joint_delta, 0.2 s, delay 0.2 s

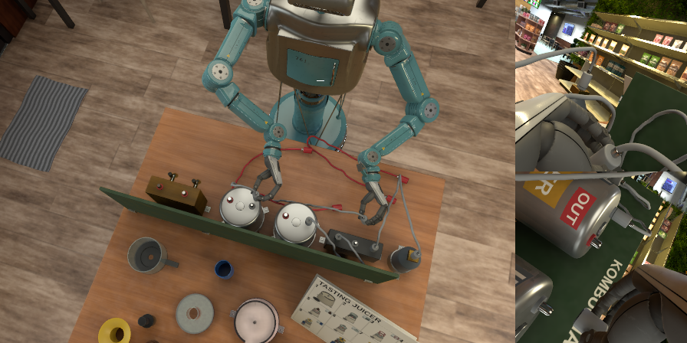R joints 101 13 -115 87 2 -63 30, 689 -53 1041, 85 -48 -19, 50 87 2, 17, tips 17 30 124, 20 63 125, 1 61 124. L joints 37 45 -44 99 -23 -58 155, 650 332 960, 90 -29 -32, -33 -94 -9, 16, tips 5 -29 123, 22 -57 124, 5 -63 127. Torso joints 299. Base. Camera 1039 120 2409, -30 -14 -94, -29 96 -5

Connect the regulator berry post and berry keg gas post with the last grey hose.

R501501499502500499500485t504547472i499467483m504483492 L477442566467452498504484t517447469i497530483m501526488 B500500500
